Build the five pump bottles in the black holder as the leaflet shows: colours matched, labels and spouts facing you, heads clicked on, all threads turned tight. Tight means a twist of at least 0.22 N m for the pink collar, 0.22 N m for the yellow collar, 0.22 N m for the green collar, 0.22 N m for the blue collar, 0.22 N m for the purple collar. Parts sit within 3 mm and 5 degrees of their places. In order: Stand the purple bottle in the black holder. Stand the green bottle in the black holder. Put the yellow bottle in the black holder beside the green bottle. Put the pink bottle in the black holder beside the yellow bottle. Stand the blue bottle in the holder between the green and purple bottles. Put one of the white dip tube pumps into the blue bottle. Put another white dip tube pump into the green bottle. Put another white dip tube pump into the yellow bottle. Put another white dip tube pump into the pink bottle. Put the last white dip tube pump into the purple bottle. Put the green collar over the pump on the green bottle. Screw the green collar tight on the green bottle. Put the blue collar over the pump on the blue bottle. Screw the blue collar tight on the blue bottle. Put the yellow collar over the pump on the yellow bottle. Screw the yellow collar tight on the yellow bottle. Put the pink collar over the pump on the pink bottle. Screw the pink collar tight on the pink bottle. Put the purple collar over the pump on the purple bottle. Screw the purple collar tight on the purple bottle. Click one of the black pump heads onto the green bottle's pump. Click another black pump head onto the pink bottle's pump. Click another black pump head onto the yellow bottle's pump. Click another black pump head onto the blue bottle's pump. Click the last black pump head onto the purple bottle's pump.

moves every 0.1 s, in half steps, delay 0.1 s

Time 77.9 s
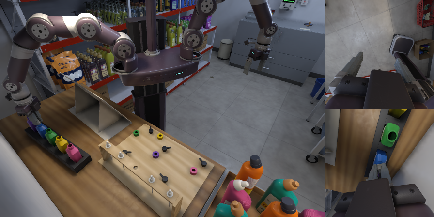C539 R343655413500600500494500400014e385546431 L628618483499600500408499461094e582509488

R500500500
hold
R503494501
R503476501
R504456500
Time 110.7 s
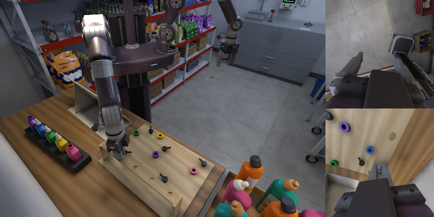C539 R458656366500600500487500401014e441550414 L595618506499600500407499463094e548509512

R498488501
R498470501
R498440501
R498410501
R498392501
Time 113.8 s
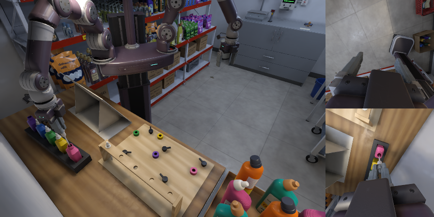C539 R398633378500600500493500400013e406525426 L594618506499600500407499463094e548509512

R498592501
R498572501
R498554504
R498538504
R499520503
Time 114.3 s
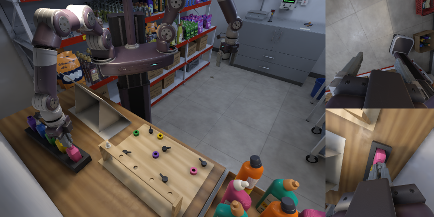C539 R398653378501600500493500400013e405538419 L594618505499600500407499463094e548509512

hold
hold
R499500503
R499500503500500500531
hold
hold
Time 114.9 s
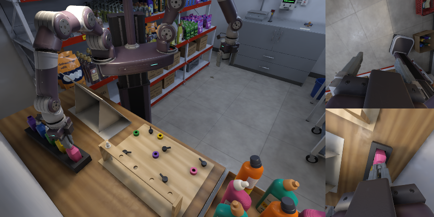C539 R398655378500600500493500400022e405540418 L594618506499600500407499463094e548509512

R498498501
R498494501
R498476501
R501454502
R514442503
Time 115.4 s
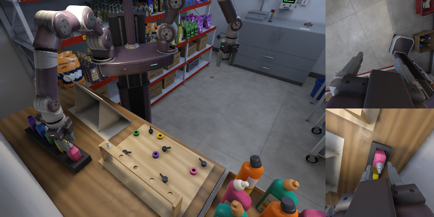C539 R398653378500600500493500400044e405539418 L594618505499600500407499463094e548509512

R533444503
R568460501500502500500
R600478499500504500500
R621492502502506499500
R626500503502506499500
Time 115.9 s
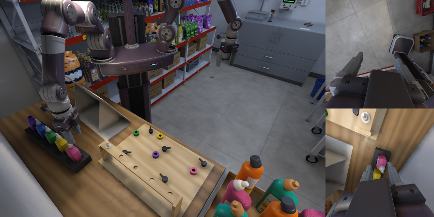C539 R412642379500600499491499400044e414530422 L594618506499600500407499463094e548509512

R619508506
R603518507499504498500
R570538505
R538556504
R513558501
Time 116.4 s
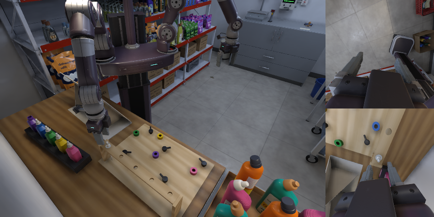C539 R440646380499600500487500401044e430533421 L595618506499600500407499463094e548509512

R501546502
R497526502
hold
R498500501500500500500
hold
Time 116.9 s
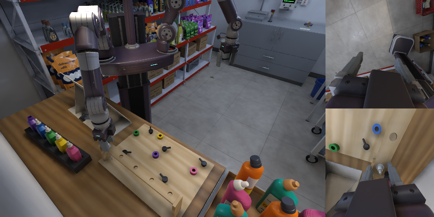C539 R442656380500600500487500401044e432540418 L595618506499600500407499463094e548509512

hold
R498498501
hold
hold
R498498501500500500460
R498498501500500500460
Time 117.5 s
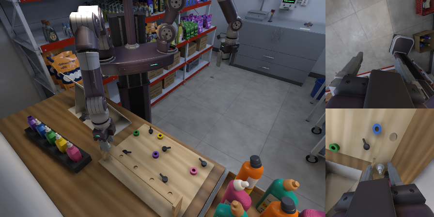C539 R442656380500600500487500401044e432541418 L595618506499600500407499463094e548509512

R498500501500500500467
hold
R499496503
R498480501
R498458501
R498424504
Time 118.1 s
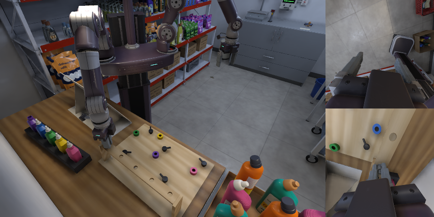C539 R442654380500600500487500401013e432539418 L595618505499600500407499463094e548509512

R498400504
R499390503
R494396502
R475416498
R449436495
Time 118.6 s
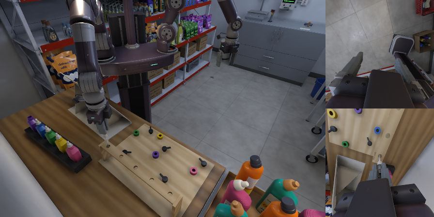C539 R441630380500600499487499401013e430523428 L595618506499600500407499463094e548509512

R414456492
R382468491500498500500
R366476492500498500500
R361480495
R362486504501498502500
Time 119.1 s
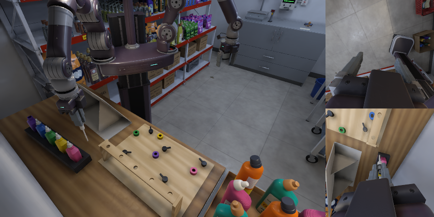C539 R418619378501600500488500401013e417517431 L595618506499600500407499463094e548509512

R365490516
R369498533499498503500
R370504546499498503500
R374506556
R377506564501498502500
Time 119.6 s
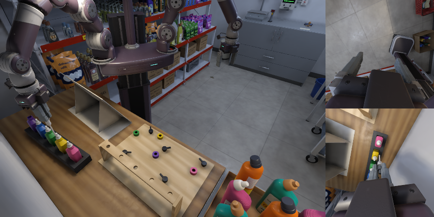C539 R383617382501600500490500401013e400517434 L594618505499600500407499463094e548509512

R381504570501496502500
R384500575
R389496582499498503500
R392496587
R397498591501498502500
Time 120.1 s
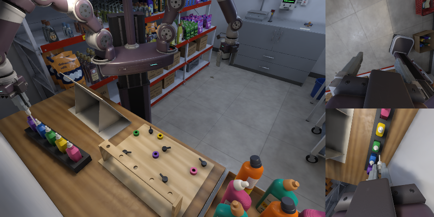C539 R352618400501600499492500400013e385517443 L594618506499600500407499463094e548509512

R403504592
R413514586501498502500
R429524575
R457532547
R481534522
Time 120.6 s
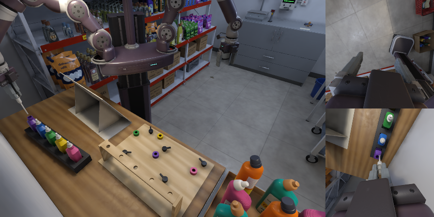C539 R328621422501600499493499400013e372520453 L594618506499600500407499463094e548509512

R494522506
R499508503
hold
hold
hold
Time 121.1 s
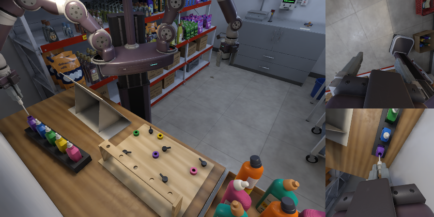C539 R326626425500600500493500400013e369523454 L594618506499600500407499463094e548509512

hold
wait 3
R503498501
hold
hold
hold
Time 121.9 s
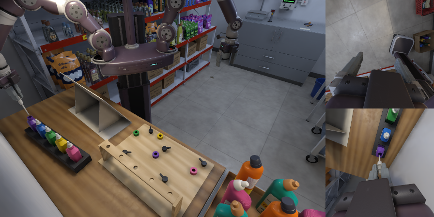C539 R326626425500600500493500400013e370523454 L594618506499600500407499463094e548509512

R499524498
R499552498
R499582498
R499598498
R500592500
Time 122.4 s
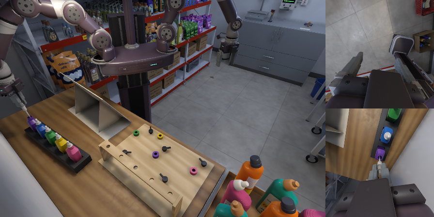C539 R326638424501600500493500400013e366529451 L594618506499600500407499463094e548509512

R501572502
R501552502
R501540502
R503522501
hold
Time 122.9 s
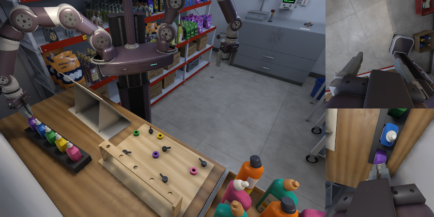C539 R326655424501600500493500400013e360542448 L594618506499600500407499463094e548509512

R501500502
hold
R501502502500500500540
R500500500500500500540
R500500500500500500536
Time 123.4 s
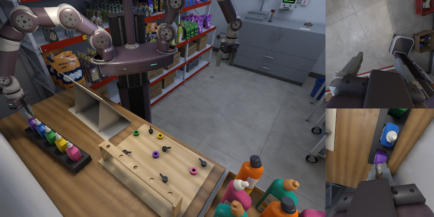C539 R326655424500600500493500400034e360542448 L594618506499600500407499463094e548509512

R500498500
R501494502
R501472502
R504448499
R523440495500498500500
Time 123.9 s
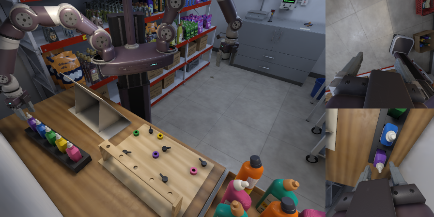C539 R326652424500600500493500400054e361540448 L594617506499600500407499463094e548509512

R546446487500496500500
R583466474502492499500
R616484465502490499500
R632496461500490500500
R637502461499490498500
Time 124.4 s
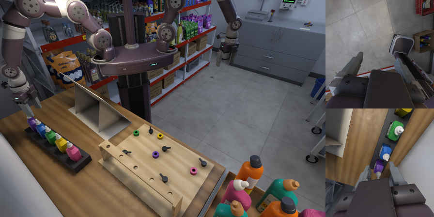C539 R345642418499600500499500400054e373528446 L594618506499600500407499463094e548509512

R638508463501488497500
R639512464501488497500
R638514467499488498500
R638516467499486498500
R640520469499484496500
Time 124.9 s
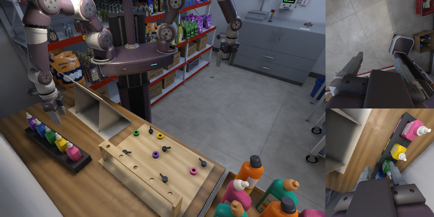C539 R382645409499600500509500400054e392524437 L594618506499600500407499463094e548509512

R638524470499484496500
R638526474499486498500
R637528480499486498500
R637532490499484496500
R636536504499482496500
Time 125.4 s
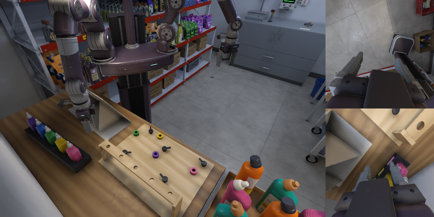C539 R418652402499600500523500403054e415528428 L595618506499600501407499463094e548509512

R633540525499482498500
R629544545499484498500
R620546563499486496500
R610548574499488496500
R593550573
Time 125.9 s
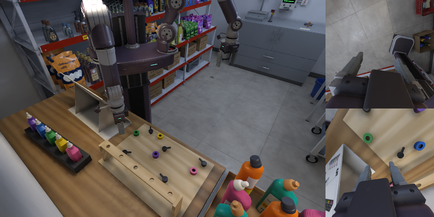C539 R452663413499600500536500407054e441537427 L595618506499600501407499463094e548509512

R576554565
R545554543e544552526 Le500498500
R518546520e513548520 Le500498500
R503526505e499528510
Re499510503
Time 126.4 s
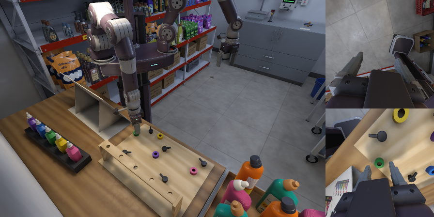C539 R465676425500600500538500407054e457549433 L595618506499600500407499463094e548508512

hold
hold
hold
hold
hold
hold
